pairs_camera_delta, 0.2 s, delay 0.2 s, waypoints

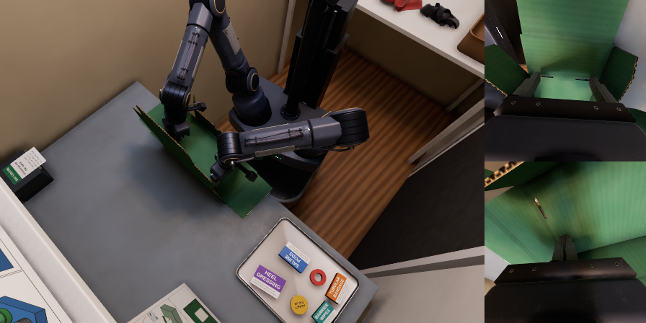R -236 -89 1061, -17 48 86, 48 81 -35, 2. L -52 36 987, -9 33 94, -69 66 -29, 98. Base. Camera 947, 0 -41 -91

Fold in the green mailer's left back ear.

R: position x=-1 y=+5 z=+11 rotation rx=-0.4 ry=+0.9 rz=-0.6 grip=-2 | L: position x=+44 y=+56 z=-26 rotation rx=-0.5 ry=+0.4 rz=-0.1 grip=+12 | base forward=+0 left=+0 turn_left=+0.0
